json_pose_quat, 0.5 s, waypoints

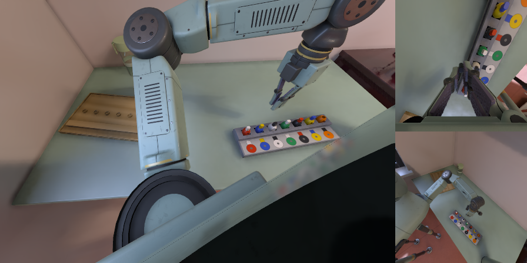R 383 -407 117, 0 1 -100, -100 -2 0, 9. Base. Head -27 57. Camera 218 -32 429, 48 -24 -84, -45 -89 0
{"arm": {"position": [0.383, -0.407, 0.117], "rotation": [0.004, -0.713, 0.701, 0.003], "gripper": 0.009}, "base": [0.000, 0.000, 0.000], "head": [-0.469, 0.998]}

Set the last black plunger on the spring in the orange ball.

{"arm": {"position": [0.307, -0.540, 0.112], "rotation": [0.001, -0.635, 0.773, -0.001], "gripper": 0.000}}
